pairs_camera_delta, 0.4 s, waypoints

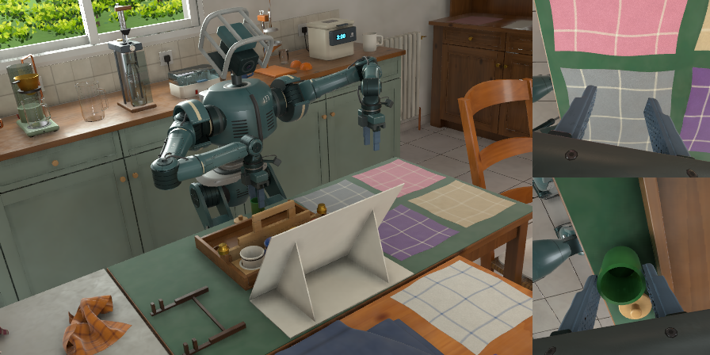R -31 82 1897, 9 91 41, 51 31 -80, 47. L 375 -118 1957, 9 91 42, 34 36 -87, 54. Base. Camera 901, -9 -91 -41

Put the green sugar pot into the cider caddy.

R: position x=-6 y=-40 z=-22 grip=-3 | L: position x=+0 y=+0 z=+0 | base forward=+0 left=+0 turn_left=+0.0
